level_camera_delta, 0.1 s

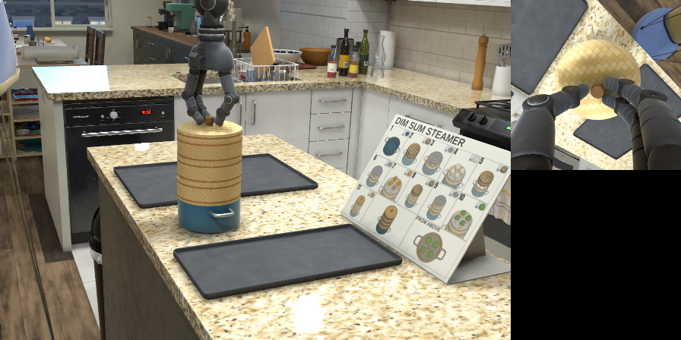R -96 307 1439, 0 100 -1, -87 1 50, 22, tips 0 -23 176, 15 22 178, -15 21 178. Base. Camera 583, 1 29 96, 100 -3 0

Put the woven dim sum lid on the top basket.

R498473501500500500533t500482500i500518500m500518500 B500500500
